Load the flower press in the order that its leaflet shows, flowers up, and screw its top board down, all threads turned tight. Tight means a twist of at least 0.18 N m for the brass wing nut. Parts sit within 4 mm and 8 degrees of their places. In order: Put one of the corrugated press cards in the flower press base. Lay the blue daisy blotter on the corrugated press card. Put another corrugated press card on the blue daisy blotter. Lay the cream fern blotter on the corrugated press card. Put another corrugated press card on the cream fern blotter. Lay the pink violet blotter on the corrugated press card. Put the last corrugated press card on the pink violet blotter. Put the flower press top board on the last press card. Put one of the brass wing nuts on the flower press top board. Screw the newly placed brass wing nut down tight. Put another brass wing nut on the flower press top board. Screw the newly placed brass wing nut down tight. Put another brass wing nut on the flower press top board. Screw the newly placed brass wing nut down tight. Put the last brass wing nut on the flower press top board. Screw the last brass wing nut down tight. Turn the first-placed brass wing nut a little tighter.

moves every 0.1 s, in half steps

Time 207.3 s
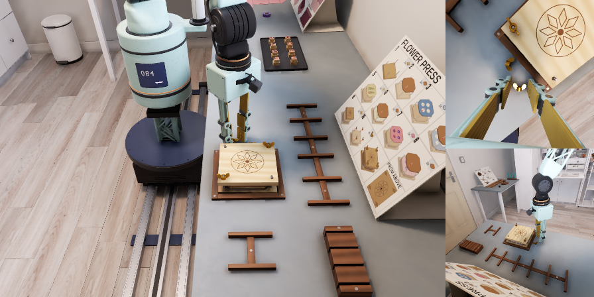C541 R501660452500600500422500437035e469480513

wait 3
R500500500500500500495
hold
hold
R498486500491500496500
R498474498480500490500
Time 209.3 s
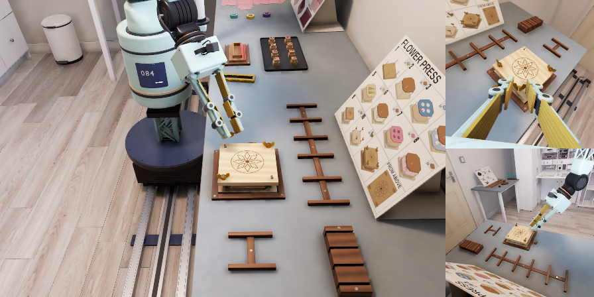C541 R497643440541570441421495439031e452469517

R493518467472496471500
R492524471474496473500
R492526479476496474500
R493524485480498480500
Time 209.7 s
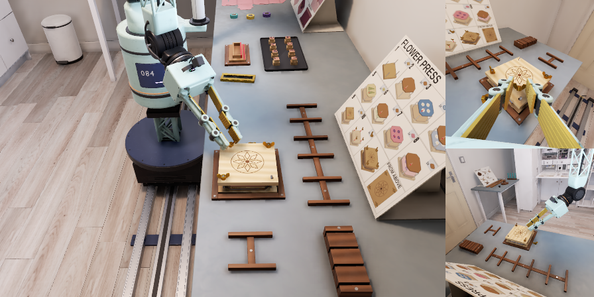C541 R496646435553550432422499438031e449486498

R496518491485498487500
R497512495490500492511
hold
hold
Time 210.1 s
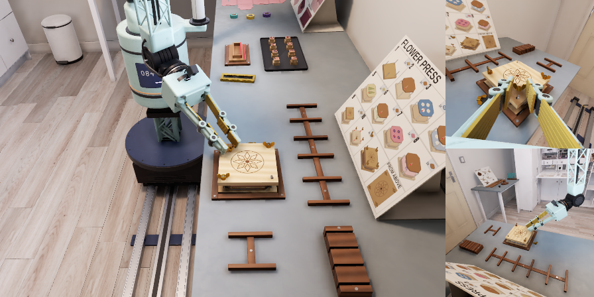C541 R495649433557541429422500438032e448496490

hold
hold
hold
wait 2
R502482500511496504500
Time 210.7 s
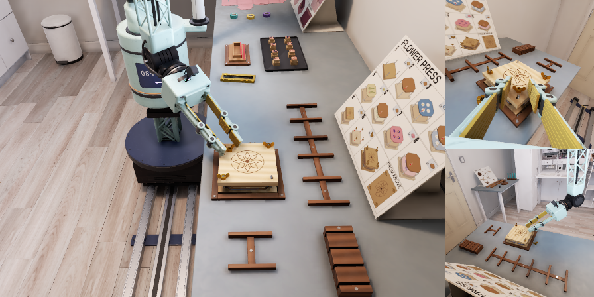C541 R495649433557541428422499438042e448496489

R504462501522494508500
R501448504527494513500
R501450504528496517500
R496446509528496519500
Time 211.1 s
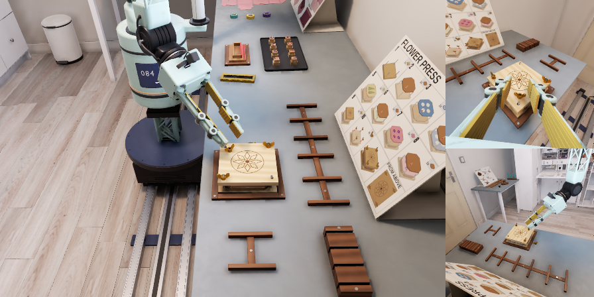C541 R496640434556555438424504435042e443477506

R493444514531496522500
R488458513532498526500
R488490513531502531500
R491524504526504529500
